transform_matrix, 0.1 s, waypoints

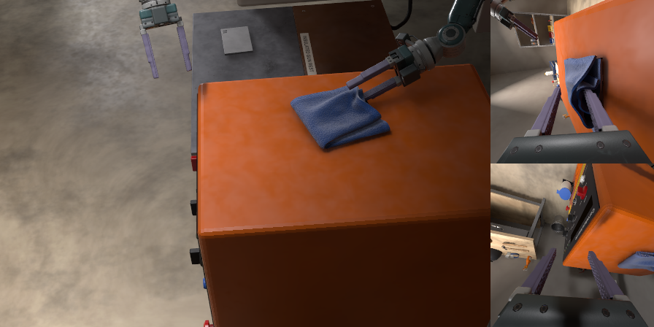R 474 -18 1309, 33 55 -77, -85 53 1, 64. L 242 321 1269, 78 -49 -37, -32 19 -93, 46. Camera 1143 866 2166, -48 -48 -73, -67 74 -5
right matrix: -0.405 -0.851 0.334 0.474 -0.650 0.525 0.549 -0.018 -0.643 0.005 -0.766 1.309; gripper: 0.064
left matrix: -0.531 -0.320 0.785 0.242 -0.847 0.193 -0.495 0.321 0.007 -0.928 -0.373 1.269; gripper: 0.046

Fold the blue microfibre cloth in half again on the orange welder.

right matrix: -0.405 -0.851 0.335 0.473 -0.650 0.526 0.549 -0.017 -0.643 0.005 -0.766 1.309
left matrix: -0.531 -0.330 0.780 0.241 -0.847 0.200 -0.492 0.319 0.007 -0.923 -0.385 1.269
